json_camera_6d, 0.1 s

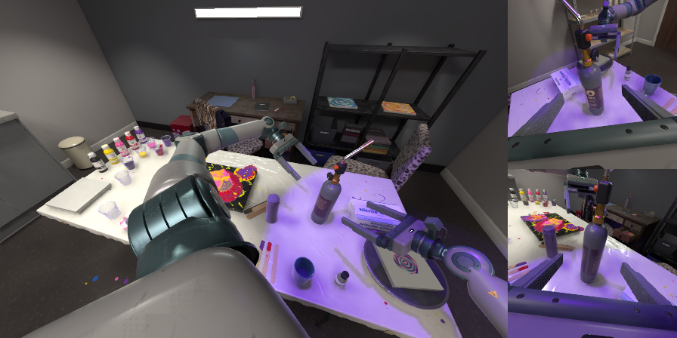R 378 159 617, -45 -24 86, 87 -32 36, 128. L 224 0 736, 65 74 -14, -68 49 -55, 128. Camera 738, 0 -75 -66
{"right": {"position": [0.378, 0.159, 0.617], "rotation": [-0.195, -0.916, -0.352, 0.874, -0.325, 0.362], "gripper": 0.128}, "left": {"position": [0.224, 0.000, 0.736], "rotation": [0.343, -0.457, -0.821, -0.675, 0.487, -0.554], "gripper": 0.128}}

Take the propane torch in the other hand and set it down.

{"done": true}
